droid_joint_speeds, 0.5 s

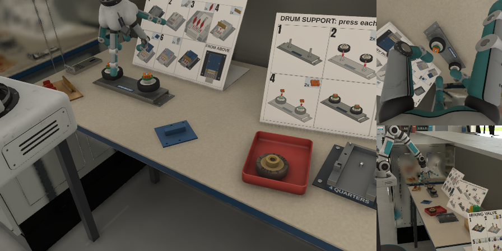R joints -7 13 128 0 20 -76, 541 57 1059, 32 4 -95, 12 99 8, 49, tips 0 -33 134, 111 -36 131, 19 26 134, -19 26 134, -113 -37 129. Torso joints 787. Camera -155 -517 1402, 71 41 -58, 47 -88 -6

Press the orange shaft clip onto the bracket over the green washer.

done
